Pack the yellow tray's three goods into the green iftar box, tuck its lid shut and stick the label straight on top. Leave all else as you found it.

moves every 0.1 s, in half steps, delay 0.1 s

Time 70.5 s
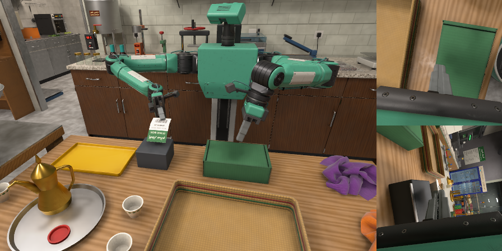C529 R472598441524518405496402480000e395567558 L538597396471595492518514597000e629558456

R595482483e533478397
R606496480e543486385
R607502482e550496387
R607504482500502500500e559500385
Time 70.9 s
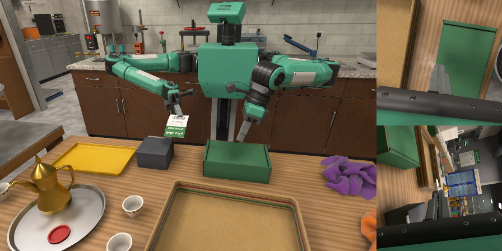C529 R492595437524516404497402483000e401563539 L539597396471595492518514597000e629558456

R606502480e570502387
R606500480e573498395
R606504480e582500400
R604504479e584506409
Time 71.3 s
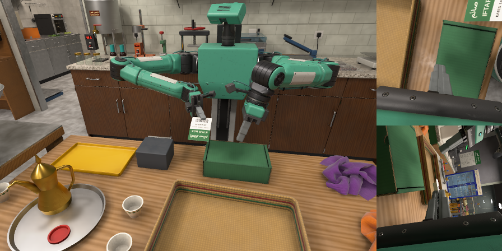C529 R517596431523516404497402483000e419563511 L539597396471595492518514597000e629558456

R602504476500502500500e589510415
R597504469e591508424
R589504465e583506437
R567506467
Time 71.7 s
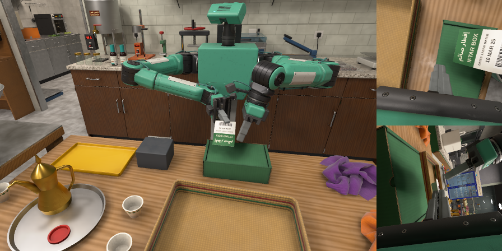C529 R535597425522516404497402483000e433564497 L539597396471595492518514597000e629558456

R545504473
R522500486
hold
R500498503
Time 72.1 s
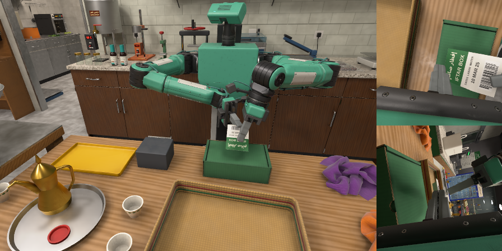C529 R544599420522516404497402483000e444565491 L539597396471595492518514597000e629558456

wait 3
R498498501
R497498502
hold
hold
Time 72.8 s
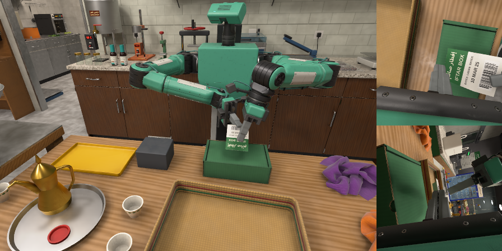C529 R543599420522516404497402483000e444565491 L539597396471595492518514597000e629558456

hold
R500522490510500497500 L502516516
R500546483521498494500e502506499 L505534529
R500554487530498493500e500502500 L507544535500502500500
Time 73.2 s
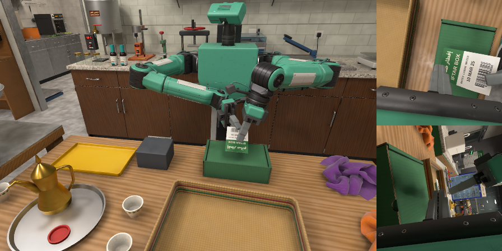C529 R543604418523523405495403476000e444566491 L539600399471595492518514597000e631560456

R502546499532498493500 L507542535
R503538508534500495500 L505544534
R503530510531500494500 L505544529
R502518509519500496500 L503544520
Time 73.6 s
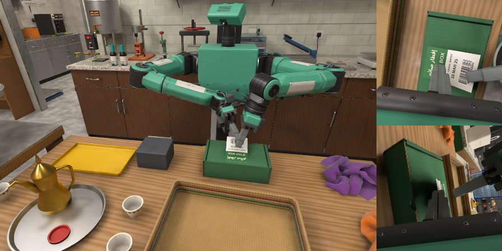C529 R544613419525543413490412454000e444565491 L540610405471595492519514597000e637565457

L501542514
L502532509
R500496503500500500514 L502522509
R499490498
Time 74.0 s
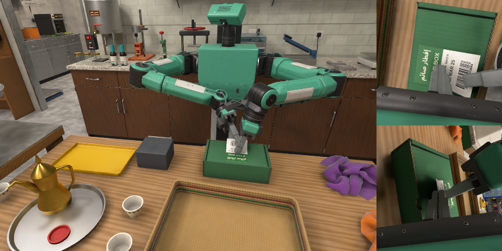C529 R544614419526546415490414450001e444565491 L541617407470595492519514597000e639568457

R498486497 L501510504
R498490501
R498492507 L500502500
R491486524 L500488500e494490499
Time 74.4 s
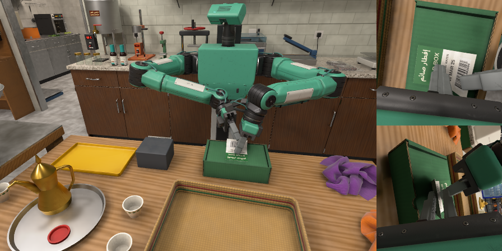C529 R543612419526546415490414451014e443564491 L541617408470595492519514597000e638569457

R482476546500500500509 L500474497
R469468566 L496472478
R458468577500500500518e448476537 L492484463
R447470575e439476546 L491502464
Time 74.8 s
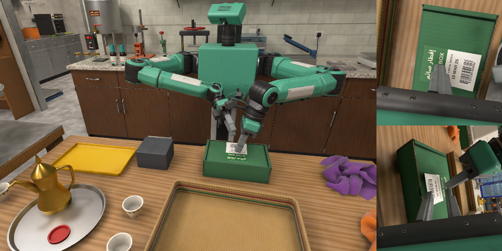C529 R537606431526546415490414451039e435560497 L540613403471595492519514597000e635566457

R440474573498500501515e437482553 L493514478
R437476573 L497520490
R442478569 L499516498
R464486545 L501496502
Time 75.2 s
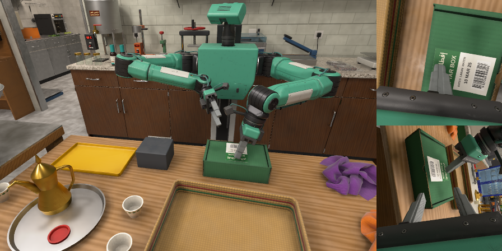C529 R526602445526545415490413451054e425557506 L539617399471595492519514597000e633567456

L503476508
R500500500 L509470531
L513476558
L516486578
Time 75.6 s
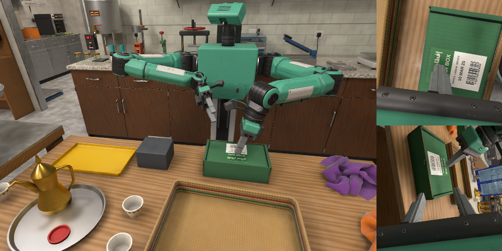C529 R523601448526545415490413451054e420557511 L540613405471595492519514597000e637566457

L516500581
L513514560
L508524534
L504526515
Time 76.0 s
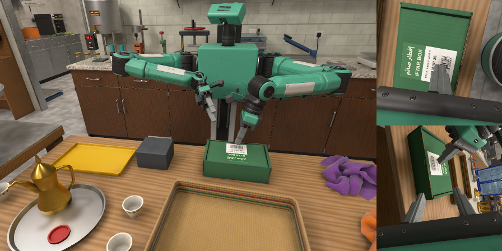C529 R523601448526545414490413451054e420557511 L543615418471595492519514597000e645566459

L499520506
L498494501
L500472500
L500474500
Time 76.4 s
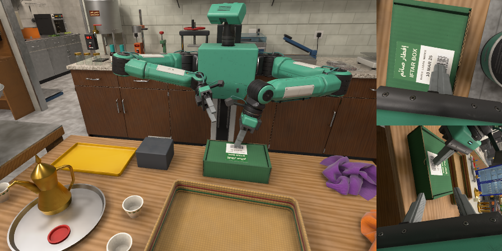C529 R523601448525545415490413451054e420557511 L543615418471595492519514597000e645566459

hold
hold
hold
L515458494500500500532
L532420483500500500540e516464508
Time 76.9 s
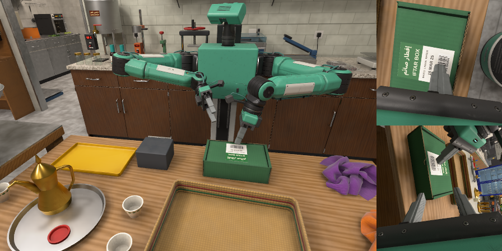C529 R523601448526545415490413451054e420557511 L543614418471595492519514597000e645566459

L550408483498500501540e527458512
L564420489500500500534
L578432497
L586442500
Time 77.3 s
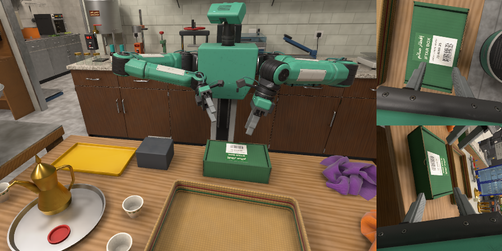C529 R523601448526545415490413451054e420557511 L552597415470595492519514597055e651558462

L591448504
L586456505
L554472505
hold
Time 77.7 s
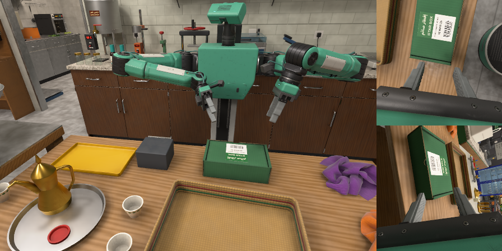C529 R523601448526545415490413451054e420557511 L571586415470595492519514597055e664556468

hold
L498500501
hold
hold
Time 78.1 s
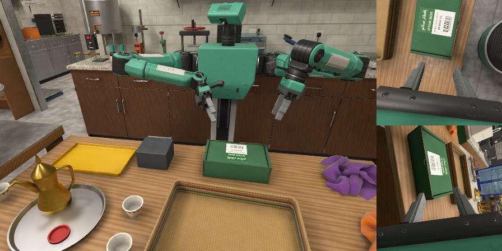C529 R523601448525545415490413451054e420557511 L573585415470595493519514597055e665555469

hold
hold
hold
hold
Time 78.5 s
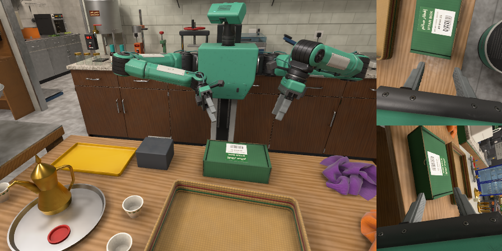C529 R523601448525545415490413451054e420557511 L573585415470595493519514597055e665555469

hold
hold
hold
hold
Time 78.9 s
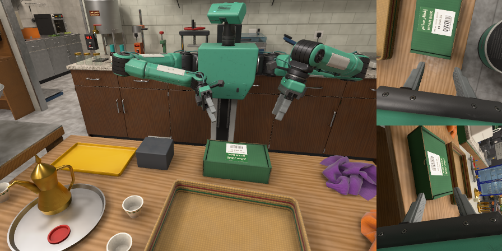C529 R523601448525545415490413451054e420557511 L573585415470595493519514597055e665555469

done
